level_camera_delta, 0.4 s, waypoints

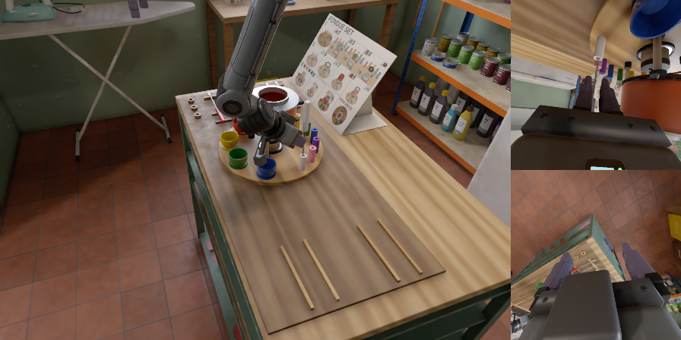R -403 417 1340, 0 100 0, 4 0 100, 94. L 116 587 803, 55 67 50, -68 0 74, 17. Base. Camera 735, 0 65 76, 100 0 0

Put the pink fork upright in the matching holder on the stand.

R500500500 L486350487500500500500 B500500500
